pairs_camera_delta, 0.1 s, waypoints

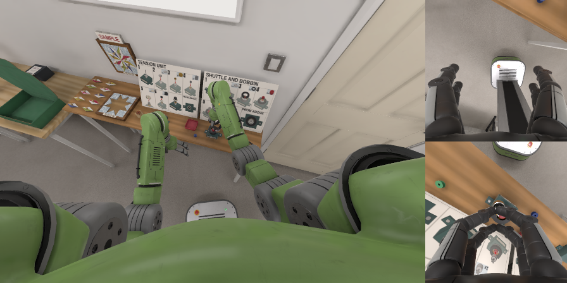R 27 -93 817, 0 47 88, -93 32 -17, 0, tips 18 -7 146, 18 7 146, -18 5 146, -18 -6 146. L -203 56 719, 0 47 88, 99 -9 5, 126, tips 18 74 147, 18 -74 147, -18 -74 147, -18 74 147. Camera 1644, 0 -47 -88

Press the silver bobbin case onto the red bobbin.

R: position x=-15 y=-9 z=+5 rotation rx=+0.4 ry=-8.6 rz=-15.2 thumb thumb_x=+0 thumb_y=+11 thumb_z=-5 index index_x=+0 index_y=-15 index_z=-8 middle middle_x=+0 middle_y=-15 middle_z=-8 ring ring_x=+0 ring_y=+15 ring_z=-8 | L: position x=+0 y=+0 z=+0
